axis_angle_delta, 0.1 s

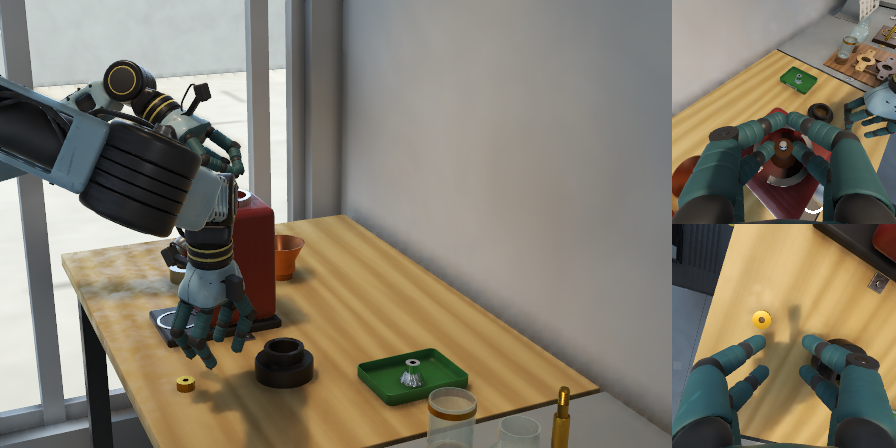R 418 -200 66, 6 11 -99, 95 29 9, 35, tips 19 -26 131, 19 26 131, -19 24 131, -19 -24 131. L 544 -18 240, 41 -70 -59, -87 -50 0, 0, tips 19 9 128, 19 -5 127, -19 -16 131, -19 15 131. Base. Camera -90 -1253 642, 53 78 -33, 83 -56 1

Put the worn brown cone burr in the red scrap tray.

right position: 4.4 -2.0 2.6; rotation: 0.44 -0.18 -0.88 19.1; gripper: 3.5; thumb: 0.0 -0.1 0.0; index: 0.0 0.0 0.0; middle: 0.0 0.0 0.0; ring: 0.0 -0.1 0.0
left position: 0.0 0.0 0.8; thumb: 0.0 -0.1 0.0; index: 0.0 0.1 -0.1; middle: 0.0 1.2 -0.5; ring: 0.0 -1.2 -0.5
base: 0.0 0.0 0.0
